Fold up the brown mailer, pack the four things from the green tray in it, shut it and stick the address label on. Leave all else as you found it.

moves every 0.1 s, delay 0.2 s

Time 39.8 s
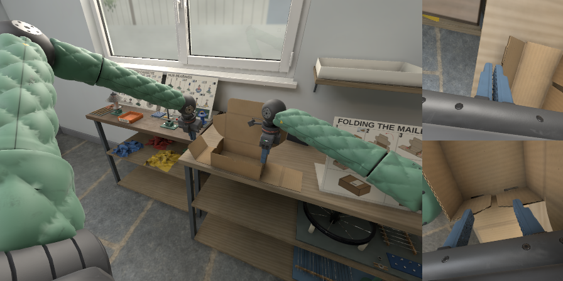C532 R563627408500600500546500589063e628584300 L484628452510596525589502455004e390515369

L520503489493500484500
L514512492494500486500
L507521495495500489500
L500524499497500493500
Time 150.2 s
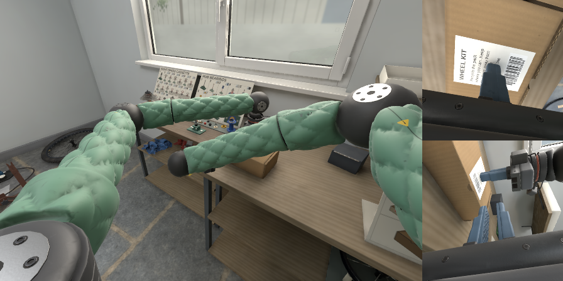C532 R524612398581517556511402513014e577538319 L551624423500600500435500424000e427571391

L494506491
L501511499
L502510500
L500505499
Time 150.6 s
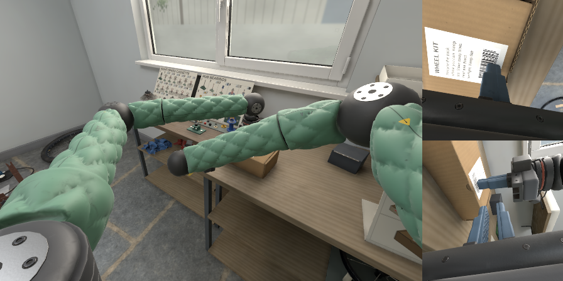C532 R524611398581517556511401513014e578538319 L546625417500600500435500424000e423572391

hold
hold
hold
R499494497500500500540 L496488502
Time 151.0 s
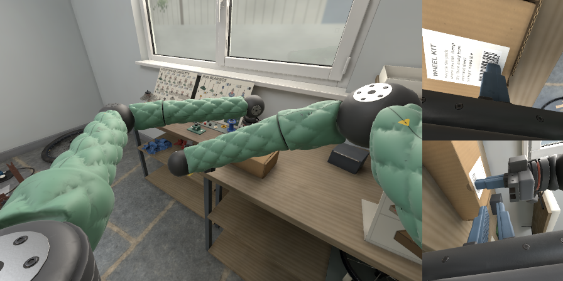C532 R524611398581517556511401513014e578538320 L546626417500600500435500424000e422572391

R497489496500500500540 L492470505500500500540
R495486495500500500540 L491455506500500500540e497485500
R495487494500500500540 L491453505500500500540e498484500
R495488494500500500522 L492454505501500500540e498485500
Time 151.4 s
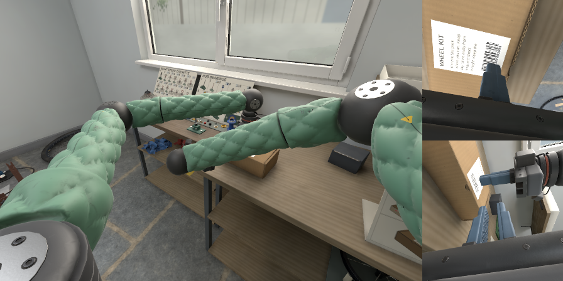C532 R522608397581517556511402513037e577536318 L543616418500600500435500424010e420568390

R496489495 L492459505500500500528
R498493497 L495474503
hold
R500499499
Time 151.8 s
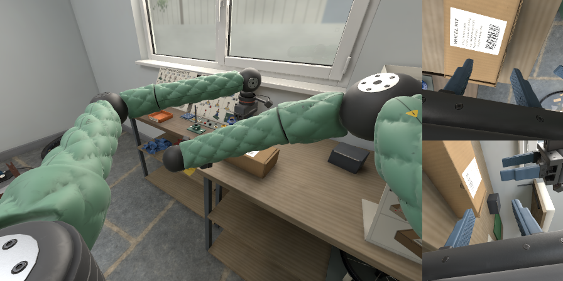C532 R521604396581517556511402513059e577533318 L540600421501600500435500424060e419562390

hold
R500498498
L500497498
R500498498
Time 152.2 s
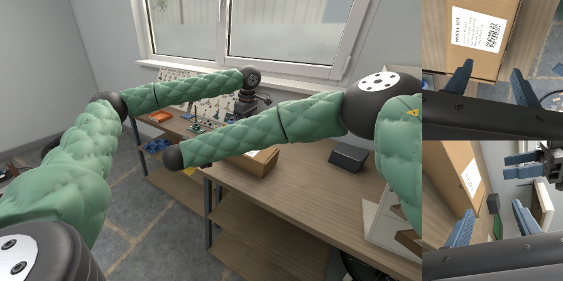C532 R521604395581517556511402513059e577533318 L540600421500600500435500424060e419562390

R500498498 L500497498
R500498498
hold
hold
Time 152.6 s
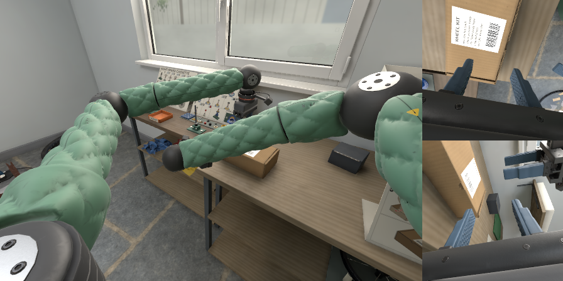C532 R521604395581517556511402513059e577533318 L540600421500600500435500424060e419562390

hold
hold
hold
hold
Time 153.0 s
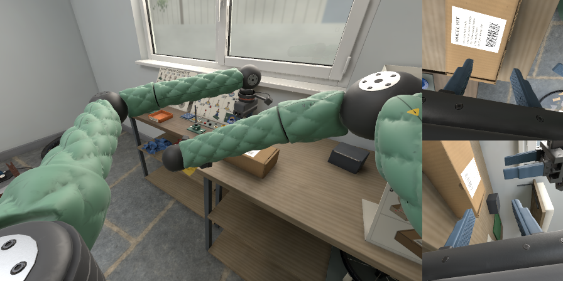C532 R521604395581517556511402513059e577533318 L540600421500600500435500424060e419562390

hold
hold
hold
hold
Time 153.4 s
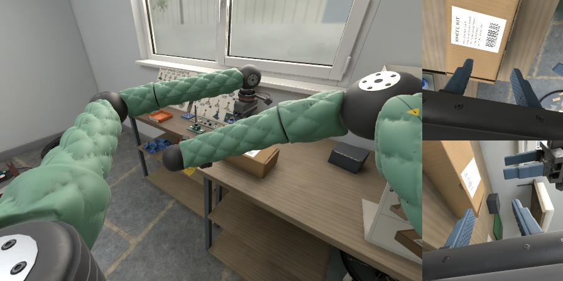C532 R521604395581517556511402513059e577533318 L540600421500600500435500424060e419562390

done
